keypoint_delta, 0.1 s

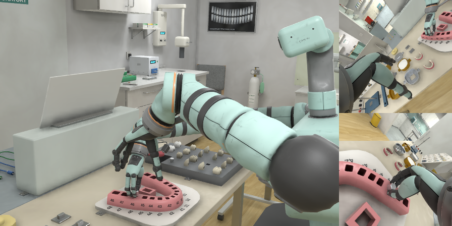R -97 498 1030, 0 100 -3, -37 -2 -93, 14, tips 13 25 104, 20 52 105, 5 50 105. L -57 290 703, 0 100 0, 86 0 -52, 81, tips 13 10 103, 18 -89 104, 3 -90 105. Base. Camera 556, 1 23 97, 100 -2 0

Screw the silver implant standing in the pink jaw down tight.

R503501501500499484497500519t505539479i497482492m499482490 L502499503
